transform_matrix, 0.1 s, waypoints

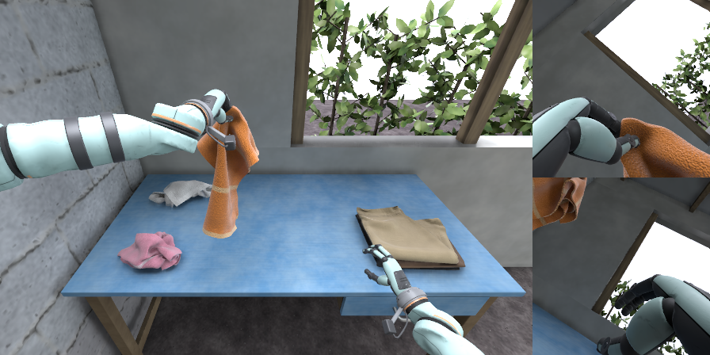R 544 -271 976, 77 38 -52, 56 0 83, 40, tips 12 13 104, 18 66 105, 4 66 105. L 666 92 1333, 73 -15 -67, -65 14 -74, 0, tips 22 -37 103, 17 -49 106, 7 -44 104. Base. Head 0 32. Camera 93 -1 1533, 84 0 -54, 0 -100 0
right matrix: -0.311 0.563 0.766 0.544 0.926 -0.003 0.378 -0.271 0.215 0.826 -0.520 0.976; gripper: 0.040; thumb: 0.012 0.013 0.104; index: 0.018 0.066 0.105; middle: 0.004 0.066 0.105
left matrix: -0.204 -0.653 0.729 0.666 -0.979 0.138 -0.151 0.092 -0.002 -0.745 -0.668 1.333; gripper: 0.000; thumb: 0.022 -0.037 0.103; index: 0.017 -0.049 0.106; middle: 0.007 -0.044 0.104
base: 0.000 0.000 0.000
head: 0.001 0.550

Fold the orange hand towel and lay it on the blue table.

right matrix: -0.309 0.561 0.768 0.544 0.927 -0.002 0.375 -0.271 0.211 0.828 -0.519 0.976
left matrix: -0.213 -0.659 0.721 0.664 -0.977 0.138 -0.163 0.092 0.008 -0.739 -0.673 1.333; thumb: 0.020 -0.071 0.079; index: 0.016 -0.018 0.088; middle: 0.004 -0.033 0.097
base: 0.000 0.000 0.002
head: 0.003 0.551
